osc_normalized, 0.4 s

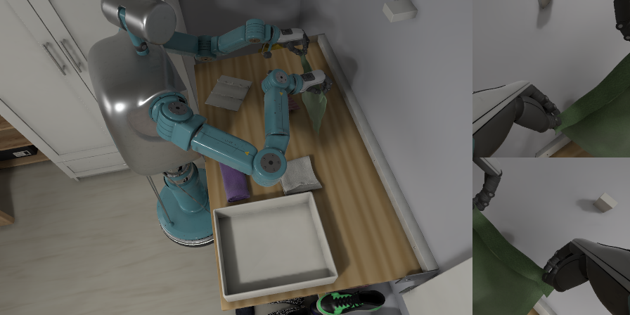R 578 -243 1061, 44 -2 -90, 89 -12 44, 1, tips 16 41 123, 22 57 125, 5 57 125. L 633 -34 1062, 43 -9 -90, -87 20 -44, 0, tips 16 -39 125, 22 -54 126, 4 -54 127. Base. Camera 41 -885 1915, 15 53 -84, 90 -43 -11

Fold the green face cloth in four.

[0.000, 0.000, 0.000, 0.000, 0.000, 0.000, 1.00, 0.000, 0.000, 0.000, 0.000, 0.000, 0.000, 0.000, 0.000, 0.000, 0.000, 0.000, 0.000, 0.000, 0.000, 0.000, 1.00, 0.000, 0.000, 0.000, 0.000, 0.000, 0.000, 0.000, 0.000, 0.000, 0.000, 0.000, 0.000]
